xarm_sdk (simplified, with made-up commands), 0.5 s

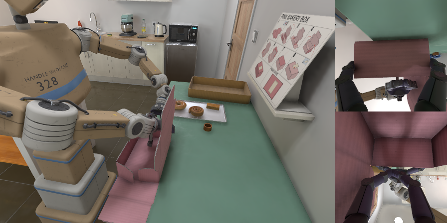R 464 101 101, 6 85 -53, -100 7 -1, 0, tips 0 -4 145, 0 7 147. L 436 111 51, -2 -89 -45, 100 -2 0, 126, tips 0 89 136, 0 -87 138. Base. Camera 605 -557 573, -14 84 -52, 98 18 2
right.set_servo_cartesian([463.6, 101.2, 101.1, -179.4, 58.0, -93.6])
right.set_gripper_position(0)
right.move_thumb(0.0, -4.1, 145.5)
right.move_index(0.0, 6.7, 146.5)
left.set_servo_cartesian([436.2, 111.0, 50.5, 179.8, 63.1, 88.6])
left.set_gripper_position(850)
left.move_thumb(0.0, 89.0, 135.7)
left.move_index(0.0, -86.6, 138.2)
base.move(0.0, 0.0, 0.0)

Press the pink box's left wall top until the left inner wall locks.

right.set_servo_cartesian([463.3, 98.9, 78.9, -179.5, 58.0, -93.7])
right.move_thumb(0.0, -2.8, 144.5)
right.move_index(0.0, 0.9, 143.7)
left.set_servo_cartesian([435.9, 110.7, 49.9, 179.9, 63.1, 88.7])
left.move_thumb(0.0, 82.4, 139.4)
left.move_index(0.0, -75.8, 143.4)
base.move(0.1, 0.0, 0.0)
